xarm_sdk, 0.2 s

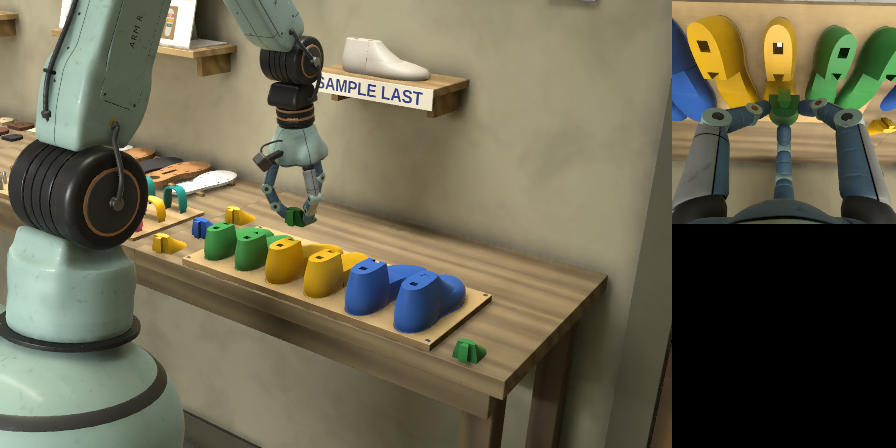R 389 -5 110, 11 -1 -99, 48 87 4, 30, tips 0 -26 146, 22 13 146, -15 9 143. Base. Camera -596 -747 552, 77 53 -35, 57 -82 3
arm.set_servo_cartesian([388.9, -5.2, 110.3, 177.5, 5.9, 150.8])
arm.set_gripper_position(178)
arm.move_thumb(0.0, -25.5, 146.2)
arm.move_index(22.1, 13.0, 146.1)
arm.move_middle(-15.0, 8.6, 143.3)
base.move(0.0, 0.0, 0.0)

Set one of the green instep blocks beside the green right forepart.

arm.set_servo_cartesian([386.6, 39.1, 104.0, 176.8, 5.8, 150.8])
arm.set_gripper_position(89)
arm.move_thumb(0.0, -20.1, 144.3)
arm.move_index(16.6, 5.7, 143.2)
arm.move_middle(-14.5, 8.4, 143.0)
base.move(0.2, 0.0, 0.0)
